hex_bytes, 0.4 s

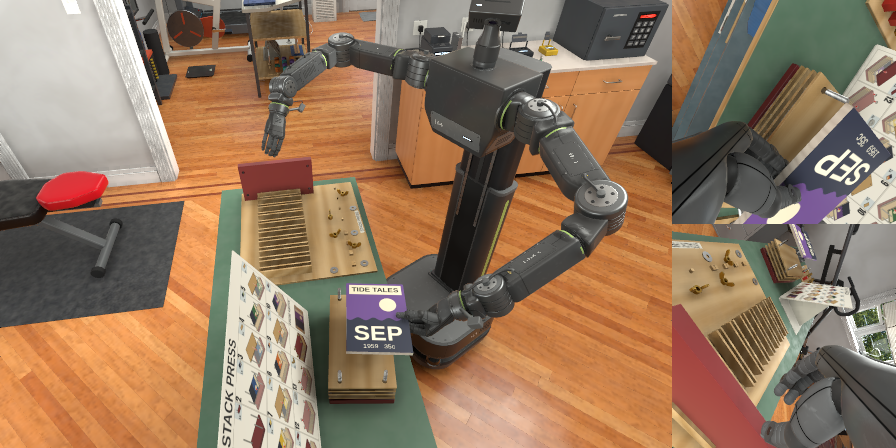R -219 725 1150, -38 92 -6, 15 0 -99, 26, tips 12 20 104, 18 59 106, 3 59 105, -10 59 102, -23 61 91. L 127 767 523, -99 -9 13, 10 -99 12, 3, tips 12 -31 104, 17 -47 106, 2 -47 105, -11 -47 102, -22 -48 92. Base. Camera 922, -1 68 74, 100 2 0

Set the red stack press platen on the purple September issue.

83D7F687D800800800AC58008008008008008008008008008008008008008008008027FA807800800800FFF7F080280180080080080080080080080080080180C800800800800
